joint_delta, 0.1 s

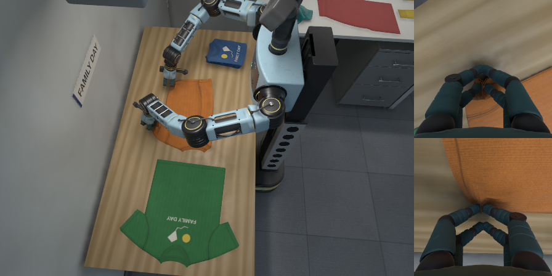R joints 84 34 -111 87 75 -59 -32, 538 -160 806, 20 0 -98, -3 100 0, 0, tips 18 -10 129, 19 5 127, -19 5 127, -19 -5 127. L joints 82 20 -106 64 -93 58 -72, 596 103 816, 17 -9 -98, -47 -88 0, 0, tips 19 4 131, 19 -5 132, -19 -8 130, -19 8 130. Torso joints 700. Base. Camera 268 767 2039, 3 -44 -90, -100 -6 0

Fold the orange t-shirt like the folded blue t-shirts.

R529518482542491504529500t500520489i500473482m500474483r500526482 L531539497581480501566500t500475483i500539469m500534476r500465476 T497 B500500500
